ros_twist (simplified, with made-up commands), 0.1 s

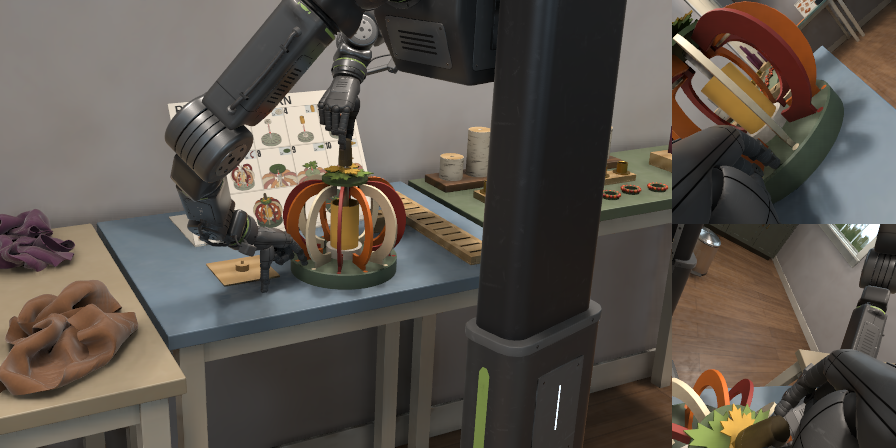R 352 -18 1051, -1 0 -100, -50 87 0, 15, tips 11 20 105, 14 58 105, 6 37 57, -9 35 50, -18 34 45. L 356 121 824, 0 -28 -96, 2 96 -28, 57, tips 13 8 104, 13 -87 104, 5 -36 62, -8 -33 56, -18 -33 50. Base. Camera -823 1020 1472, 71 -61 -35, -65 -76 1

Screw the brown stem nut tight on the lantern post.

right_twist: {linear: {x: 0.000, y: 0.000, z: 0.000}, angular: {x: 0.00, y: 0.00, z: 0.00}}
right_gripper: {position: 0.009}
right_thumb: {thumb_x: -0.033, thumb_y: 0.025, thumb_z: 0.000}
right_index: {index_x: 0.036, index_y: -0.026, index_z: 0.000}
right_middle: {middle_x: 0.000, middle_y: 0.000, middle_z: 0.000}
right_ring: {ring_x: 0.001, ring_y: -0.001, ring_z: 0.013}
right_little: {little_x: 0.000, little_y: 0.000, little_z: 0.000}
left_twist: {linear: {x: 0.000, y: 0.000, z: 0.000}, angular: {x: 0.00, y: 0.00, z: 0.00}}
left_gripper: {position: 0.042}
left_thumb: {thumb_x: 0.000, thumb_y: 0.000, thumb_z: 0.000}
left_index: {index_x: 0.000, index_y: 0.000, index_z: 0.000}
left_middle: {middle_x: 0.000, middle_y: 0.000, middle_z: 0.000}
left_ring: {ring_x: 0.000, ring_y: 0.000, ring_z: 0.000}
left_little: {little_x: 0.000, little_y: 0.000, little_z: 0.000}
cmd_vel: {linear: {x: 0.000, y: 0.000}, angular: {z: 0.00}}
